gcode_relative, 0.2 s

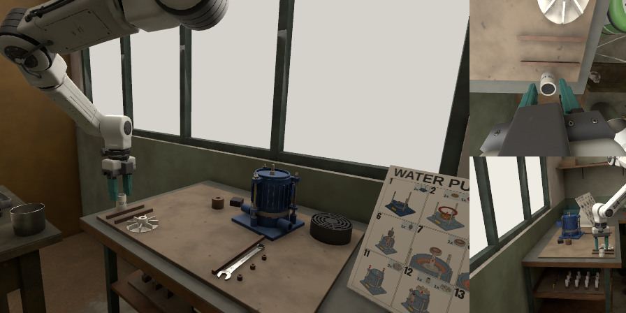R 295 456 67, 0 0 -100, -87 -49 0, 45. Base. Camera 114 -444 378, 57 80 -20, 82 -58 4

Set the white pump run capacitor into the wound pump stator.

G91 G1 X0.1 Y0.1 Z0.1 A0.0 B0.0 C0.0 S5.2
